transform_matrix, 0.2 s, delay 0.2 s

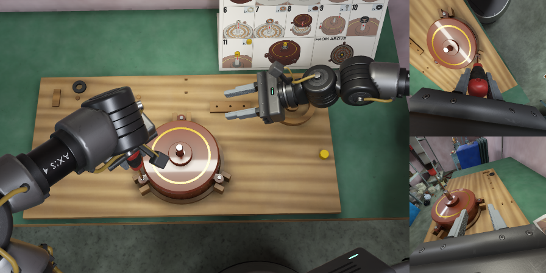R 564 -13 139, 23 89 -39, 97 -26 0, 46. L 468 228 224, 0 1 -100, -42 91 0, 33. Base. Camera 143 167 1088, 35 -10 -93, -27 -96 0
right matrix: 0.100 0.967 0.235 0.564 0.379 -0.255 0.890 -0.013 0.920 0.000 -0.392 0.139; gripper: 0.046
left matrix: -0.909 -0.417 0.005 0.468 -0.417 0.909 0.006 0.228 -0.007 0.004 -1.000 0.224; gripper: 0.033
base: 0.000 0.000 0.000

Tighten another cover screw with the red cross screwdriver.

right matrix: 0.102 0.966 0.236 0.564 0.380 -0.257 0.889 -0.013 0.919 -0.001 -0.393 0.139
left matrix: -0.913 -0.409 0.002 0.468 -0.409 0.913 -0.001 0.228 -0.002 -0.002 -1.000 0.227; gripper: 0.000
